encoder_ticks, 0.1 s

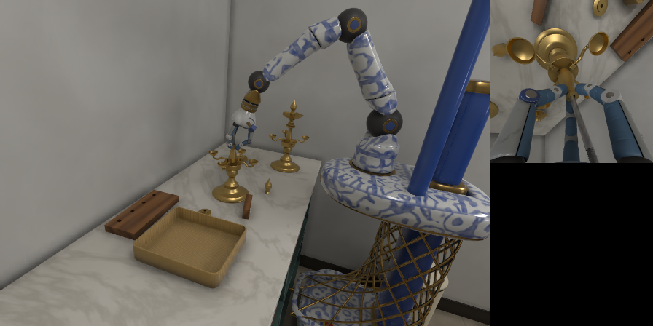R joints -17 26 -3 106 -3 31 8, 562 122 213, 30 3 -95, 94 16 30, 16, tips 0 -15 146, 14 8 146, -15 8 146. Torso joints 575. Base. Camera 203 1038 555, 30 -87 -39, -93 -35 7
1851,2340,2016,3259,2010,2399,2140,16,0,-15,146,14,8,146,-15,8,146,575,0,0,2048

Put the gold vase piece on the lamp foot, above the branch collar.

1850,2344,2016,3261,2010,2392,2140,1,0,-4,140,3,2,140,0,0,139,576,0,0,2048
